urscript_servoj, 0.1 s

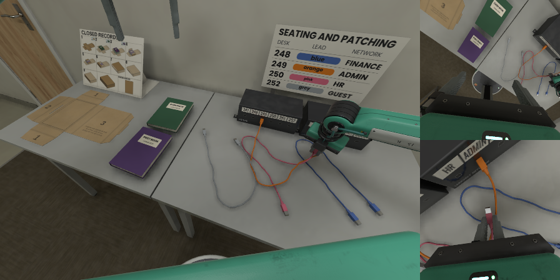R joints 93 79 -108 119 -112 77 -85, 489 -460 59, 16 -19 -97, -78 -63 0, 13. L joints 112 20 -74 81 -72 115 -113, 574 69 453, 0 0 -100, 0 -100 0, 110. Torso joints 544. Base. Camera 133 -11 583, 66 -8 -75, -12 -99 0
servoj([1.6181, 1.3718, -1.8850, 2.0723, -1.9564, 1.3437, -1.4788]) # right
rq_move(225) # right
servoj([1.9464, 0.3513, -1.2928, 1.4054, -1.2606, 2.0130, -1.9672]) # left
rq_move(0) # left
set_torso([0.544])
set_base([0.000, 0.000, 0.0000])

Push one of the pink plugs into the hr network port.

servoj([1.6204, 1.3741, -1.8884, 1.9826, -1.9242, 1.2172, -1.9069]) # right
rq_move(255) # right
servoj([1.9449, 0.3519, -1.2936, 1.4067, -1.2613, 2.0119, -1.9670]) # left
